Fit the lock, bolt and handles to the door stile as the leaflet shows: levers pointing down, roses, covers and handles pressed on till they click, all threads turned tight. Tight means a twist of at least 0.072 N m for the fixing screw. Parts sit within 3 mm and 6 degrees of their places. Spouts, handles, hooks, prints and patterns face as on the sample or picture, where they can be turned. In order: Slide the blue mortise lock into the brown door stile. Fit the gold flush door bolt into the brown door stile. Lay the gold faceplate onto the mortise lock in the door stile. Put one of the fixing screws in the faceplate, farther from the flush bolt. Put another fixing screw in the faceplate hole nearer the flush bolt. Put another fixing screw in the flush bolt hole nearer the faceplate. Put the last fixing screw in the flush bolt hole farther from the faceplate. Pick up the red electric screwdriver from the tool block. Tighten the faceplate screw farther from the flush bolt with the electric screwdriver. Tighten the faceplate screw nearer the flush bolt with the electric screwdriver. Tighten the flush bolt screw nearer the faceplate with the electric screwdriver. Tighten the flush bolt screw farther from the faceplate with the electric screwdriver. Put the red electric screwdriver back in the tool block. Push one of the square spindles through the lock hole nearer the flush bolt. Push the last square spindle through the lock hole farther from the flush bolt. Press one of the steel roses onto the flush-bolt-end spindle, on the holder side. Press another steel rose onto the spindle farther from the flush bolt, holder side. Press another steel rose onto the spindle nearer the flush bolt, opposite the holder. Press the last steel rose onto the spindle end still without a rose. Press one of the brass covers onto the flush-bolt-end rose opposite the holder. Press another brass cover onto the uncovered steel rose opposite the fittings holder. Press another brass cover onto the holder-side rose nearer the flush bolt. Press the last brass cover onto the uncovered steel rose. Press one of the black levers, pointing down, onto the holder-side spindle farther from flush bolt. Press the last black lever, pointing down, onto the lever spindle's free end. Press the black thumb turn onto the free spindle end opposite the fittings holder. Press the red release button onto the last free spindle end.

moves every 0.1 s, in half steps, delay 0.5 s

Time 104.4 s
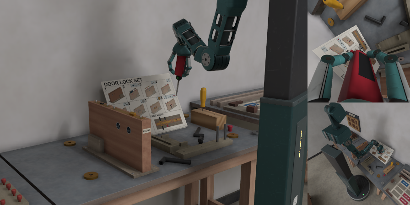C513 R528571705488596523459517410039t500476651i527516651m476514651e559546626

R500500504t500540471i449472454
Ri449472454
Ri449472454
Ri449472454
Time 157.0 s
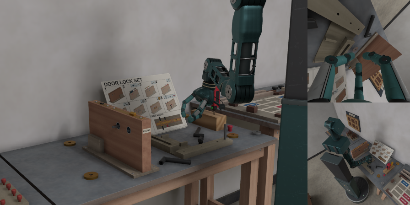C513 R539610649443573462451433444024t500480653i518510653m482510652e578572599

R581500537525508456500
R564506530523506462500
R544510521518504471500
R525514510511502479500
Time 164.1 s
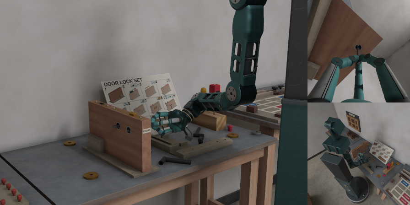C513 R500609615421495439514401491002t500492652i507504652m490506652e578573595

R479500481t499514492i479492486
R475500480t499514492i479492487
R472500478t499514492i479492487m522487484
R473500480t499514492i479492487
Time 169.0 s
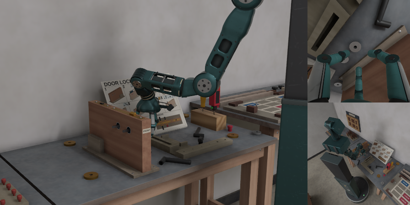C513 R491625635493600495440491421053t500465653i530517652m470517652e547565603

R500502500
hold
hold
R500510500
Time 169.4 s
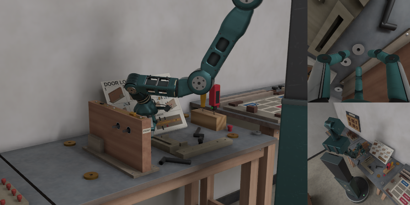C513 R491627636500600500440500420053t500465653i530517652m470517652e543564603

R500522502
R500538502
R502548502
R502544500
R500534500t500504500i498499500m502499500
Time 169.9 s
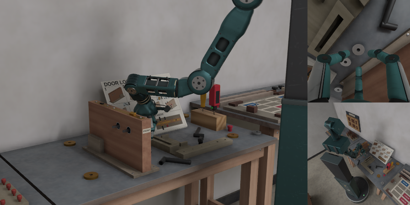C513 R491628636500600500440500420053t500465653i530517652m470517652e543564603

R500524500502500502500t500506500i496498500m504498500
R500520500t500506500m504498500
R500512500t500506500i496498500m504498500
Rt500506500i496498500m504498500
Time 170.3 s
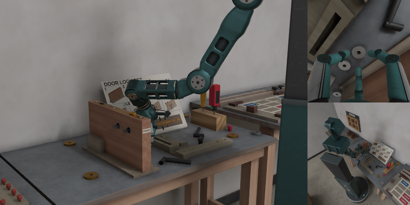C513 R491635636500600500440500420053t500465653i530517652m470517652e542563604

R500502500t500506500i496498500m504498500
Rt500506500i496498500m504498500
R500500500t500501500i499499500m504498500
Rt500503499i497498499m503498499
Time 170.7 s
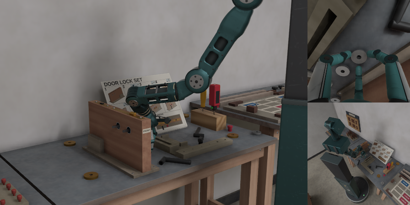C513 R491641636500600500440500420045t500471653i527516652m473516652e541562604

Rt500507497i492496497m507496497
Rt500508497i492495497m507496497
Ri492495497m507496497
Rt500505498i491495497m508495497
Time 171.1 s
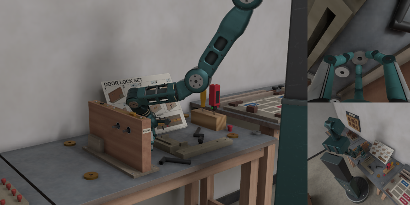C513 R491641637500600501440500420035t500477653i524514653m477514653e540562604

Rt500506497i490494496m509495496
Rt500507497i488493495m510494495
R500500500t500508497m512493495
R500490500t500509496i486492494m513493494
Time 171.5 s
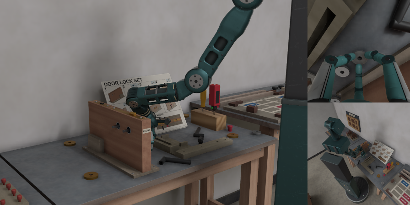C513 R491641636500600501440500420029t500481652i522513652m479512652e540562604

R500478500498500500500
R500466500494500504500t500507497i488493495m511494495
R502462500489500511500
R504464500479502521500
R502466500472504530500
R502468500466506536500
R500468500464506537500
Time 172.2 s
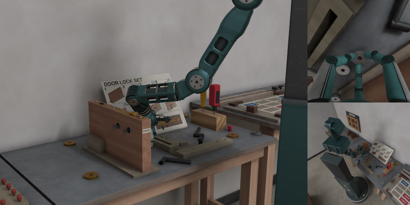C513 R491638636499600500440499420029t500481652i522513652m479512652e541563604

R498468498462506537500
R496470496460506537500
R498472496460506537500
R500472496460506537500
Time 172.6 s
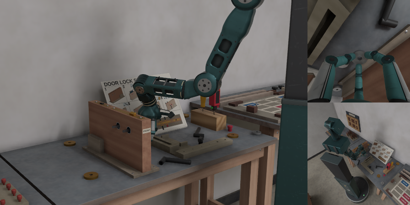C513 R491631636483597485441477423029t500481652i522513652m479512652e549566605

R498472494460506537500
R497472490460506537500
R497472488460506537500
R497470486460508537500
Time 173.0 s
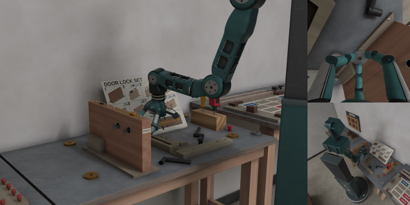C513 R489624635457582461448443436029t500481652i522513652m479512652e558569607

R495472484460508537500
R495476482460508535500
R495480484464506533500
R493486486468506528500
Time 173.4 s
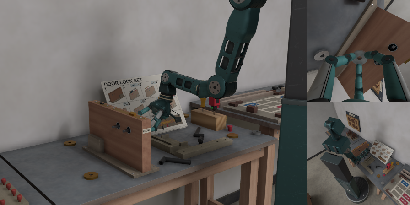C513 R488617633437554444465416458029t500481652i522513652m479512652e563569609

R491492489477504522500
R491496491487502513500
R491498493494500506500
R493500492
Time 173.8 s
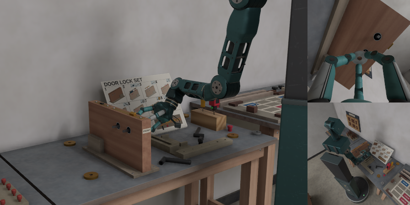C513 R487611629424520438487402485029t500481652i522513652m479512652e566570610

hold
R498500498
hold
hold
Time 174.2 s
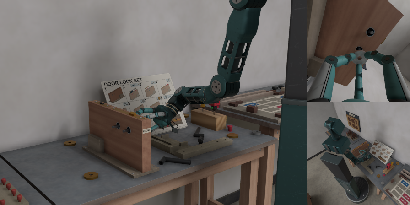C513 R485609627421500438500400499029t500481652i522513652m479512652e567570611

hold
R494502494500502500500
R487504491
R483504485
R479502483
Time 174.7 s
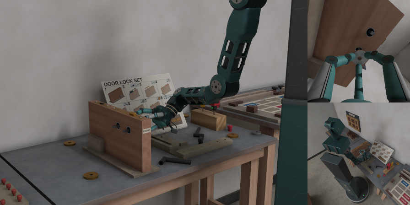C513 R484609626422500438500400500029t500481652i522513652m479512652e566569611

R479500481
R479500483
R483500487
R487500489
R489500493
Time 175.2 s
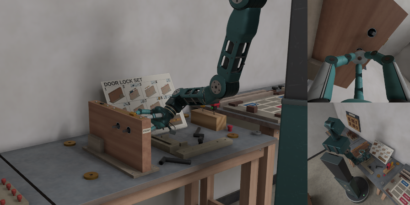C513 R482609625421500439500400500029t500481652i522513652m479512652e566570611

R491500493
hold
hold
hold
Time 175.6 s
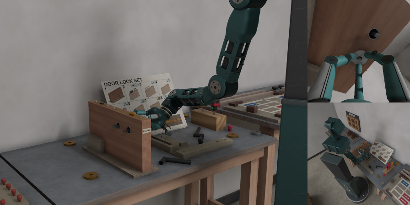C513 R478610621421500439500400500029t500481652i522513652m479512652e565570610

hold
hold
R498500498
hold
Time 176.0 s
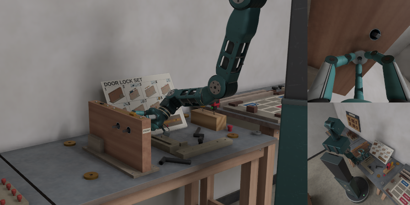C513 R476609620421500439500400500029t500481652i522513652m479512652e564570610

Rt500508497
Rt500509496i486492494m513492494
Rt500510495i484491492m515492493
Rt500511495m515491493
R496500496
R492500495
R485500491
R481500487
R477500484
R473500480
R473500480
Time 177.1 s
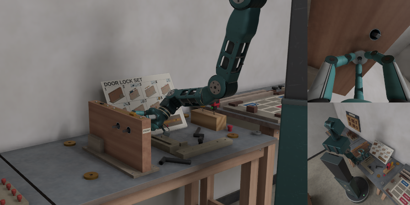C513 R476610620421500439500400500029t500482652i522513652m479512652e564570610

R473500480
hold
hold
R479500485
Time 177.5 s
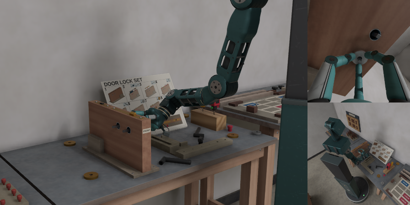C513 R476610620421500439500400500029t500482651i522513652m479512652e564569610

R485500491
R492500495t500504497i489494495m510494495
R496500498t500493500i500500499m499501499
R496500498t500485501i507504501m492505501
R498500500500500500500t500484502i508505501m490506501
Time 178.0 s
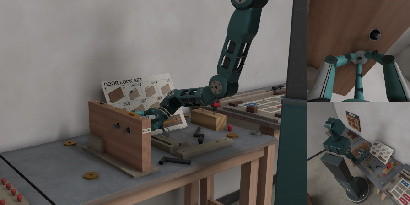C513 R476610620421500439500400500029t500482651i522513652m479512652e564570609

R502500504i509505502m489506502
R509500509i504502501m495503501
R521500519i501501500m499501500
R536500528
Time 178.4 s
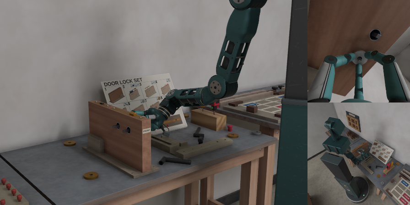C513 R476610620421500439500400500030t500481650i522513651m479512651e564570609

R555502540504500498500
R571504547510496493500
R584506554517494489500
R590508558521492485500
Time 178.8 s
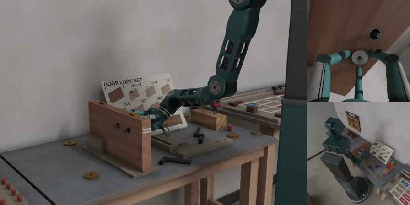C513 R477610620421500439500400500054t500465652i531518653m469518652e564569610

R594510558523492482500
R596510557523492480500
R598510557523494480500
R598510557523494480500
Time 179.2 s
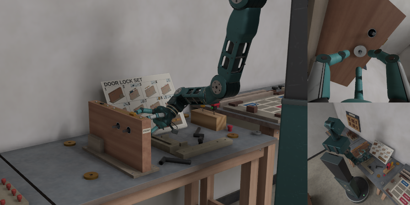C513 R487610628421503438498400497054t500465652i530518652m469518652e567570611

R598510555523494480500
R598510553523494480500
R600510555523496478500
R600508553521496479500
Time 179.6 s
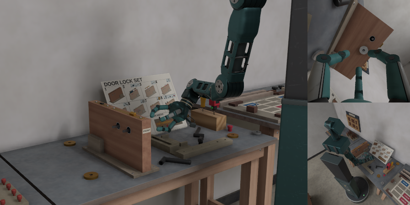C513 R507612640426522437487403481054t500465652i530518652m469518652e571570613

R600508553523498478500
R600510553523498478500
R600510555525500478500
R600510555525500478500
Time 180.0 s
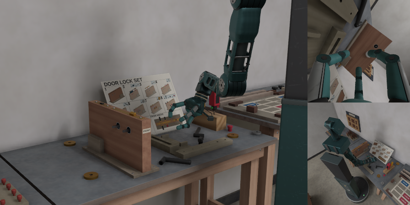C513 R527615651432542439475410465054t500465652i530518652m469518652e575569616

R600510553524500476500
R598508553522502476500
R598506553522502474500
R598506553522504474500
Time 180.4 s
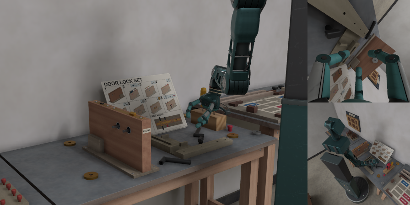C513 R548617662441560446463420452054t500465652i530518652m469518652e579569619

R598506551522504474500
R598504551522506472500
R598502551522508470500
R598500551520510471500
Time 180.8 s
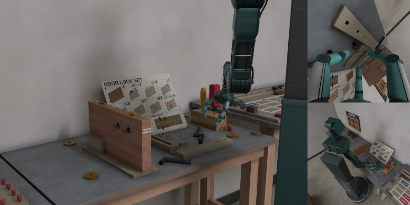C513 R569620674451576458451436441054t500465652i530518652m469518652e582568622

R600502549520510469500
R598504547522510468500
R591510546522512468500
R579516541520512471500
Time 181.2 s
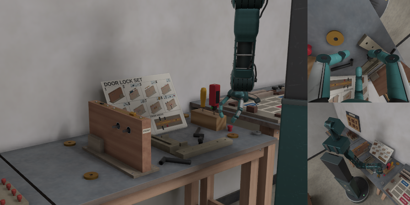C513 R590621685465589472439455434054t500465652i530518652m469518652e586566625

R554522528516508477500
R529522518511506485500
R511518509
R502510504
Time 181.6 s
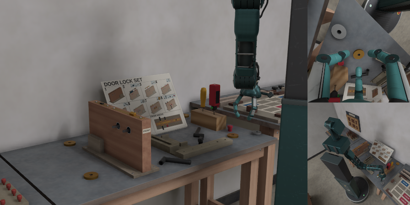C513 R611622695483598487428479434054t500465652i530518652m469518652e590565628

R500506500502500498500
hold
hold
hold
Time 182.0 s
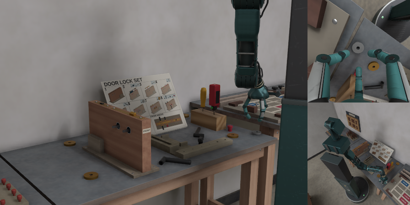C513 R624626702499600498422498438054t500465652i530518652m469518652e591564629

R498510498
R500522498
R500540496500498502500
R500548496
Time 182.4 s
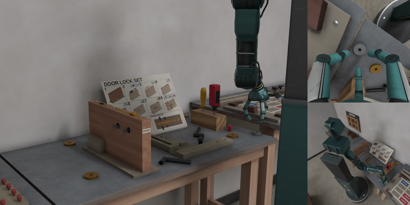C513 R624628702500600500421500438054t500465652i530518652m469518652e591564629

R500546496
R502538498t500498502i498499500m502499500
R502540498t500499502i496497500m504498500
R500544498t500499503
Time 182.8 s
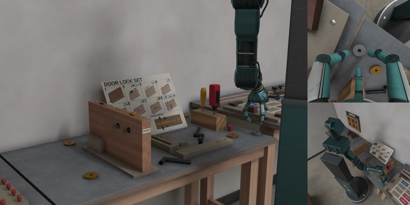C513 R624630702500600500421500438053t500466652i530518652m469518652e591564629

R502538500t500498503i496498500m504498500
R504530502t500497504i496497500m504498500
Rt500497504i496498500m504498500
Rt500497503i496497500m504498500
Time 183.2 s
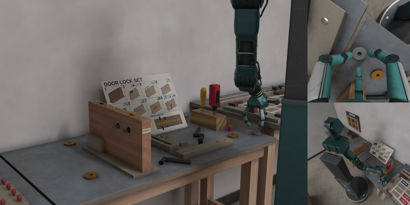C513 R624635702502600503422504438046t500475650i530517652m470517652e591564629

Rt500498503i496497500m504498500
Rt500499503i496497500m504498500
Rt500499503i496497500m504498500
Rt500500502i496497500m504498500
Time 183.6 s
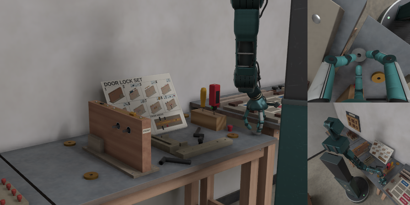C513 R623639702503600504422505438032t500485649i524514652m475515652e590564629

Rt500501502i496497500m504498500
Rt500501502i495497500m504498500
Rt500502502i495497500m504498500
Rt500502501i495497500m504498500
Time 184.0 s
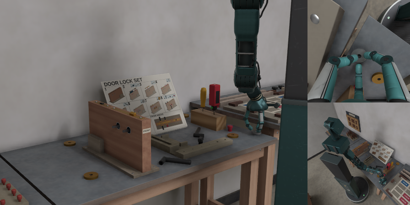C513 R624639702503600503422504438021t500489650i520511653m479512652e590564629

R502508500i495497500m504498500
Rm504498500
Ri496497500m504498500
Ri495497500m504498500
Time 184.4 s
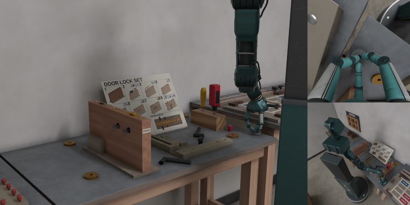C513 R624640702502600502422503438011t500494652i514508653m484509652e591564629

Rm504497500
Ri495497500m505497500
Rm505497500
Ri497498499m502499499
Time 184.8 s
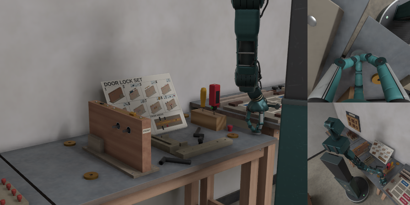C513 R624640702501600501422501438003t500496652i510506653m488507652e591563630

R500502502500500500500t500505497i493496496m507496496
Rt500508495i489494493m511494493
Rt500508495i488493492m511494493
Ri489494493
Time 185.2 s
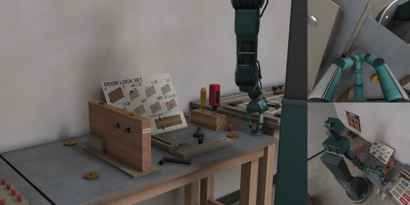C513 R624640702500600501422501438000t500494653i508504654m491505654e591563630

R500500500500500500500
Rt500507496
Ri490494494
Ri491495494m509495495
R500500500t500506496
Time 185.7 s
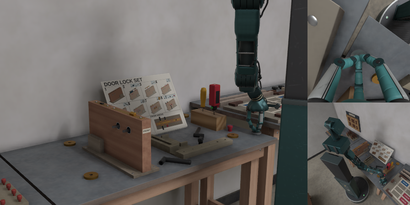C513 R624640702501600501422501438000t500495652i507504653m492504653e591563630

hold
Rt500506496m508495494
hold
Ri492495494
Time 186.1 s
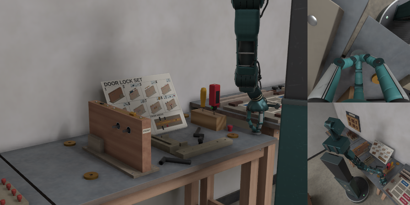C513 R624640702501600501422501438000t500494652i507504653m493504652e591563630

Rt500503497i494497495m505497496
Rt500489500i506504499m494503500
Rt500473501i521512501m480511501
Rt500467502i526515502m476514502
Rt500468502i520511501m481511501
Rt500472502
Rt500474503i502501500m497502500
R521500517t500474503
